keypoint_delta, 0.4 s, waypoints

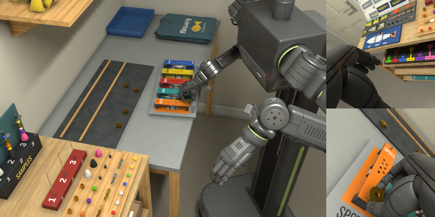R 88 1076 1245, 0 100 0, -98 0 18, 11, tips 13 23 104, 13 55 105, 6 38 52, -8 35 48, -18 35 43. L 159 769 603, 0 100 0, 90 0 43, 81, tips 13 10 103, 18 -89 104, 3 -90 105, -11 -90 102, -24 -88 86. Base. Camera 1963, -1 67 74, 100 2 0

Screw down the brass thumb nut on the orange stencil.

R499500498505499517497499489t499496500i500503500m500500501r500499501l500500500 L500500500 B500500500
